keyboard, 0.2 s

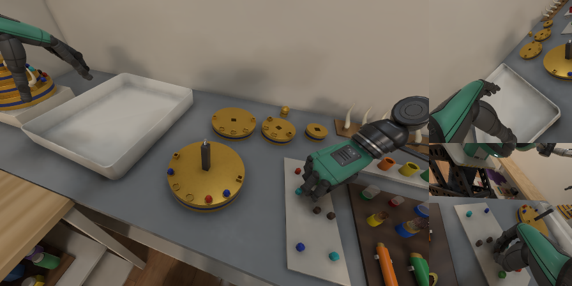R 247 375 203, 0 100 0, -96 0 -28, 5, tips 15 36 124, 24 56 126, 6 57 125, -10 40 63, -21 39 57. L -326 182 346, 0 100 0, -57 0 -82, 96, tips 15 12 123, 21 -106 124, 4 -106 125, -13 -107 122, -28 -104 102. Base. Head -3 31. Camera 405, 1 72 70, 100 -1 0

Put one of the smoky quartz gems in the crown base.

R> a4 r27 x5 thumb -1 -1 0 index 0 -1 0 ring 0 0 -2 little 1 1 -1
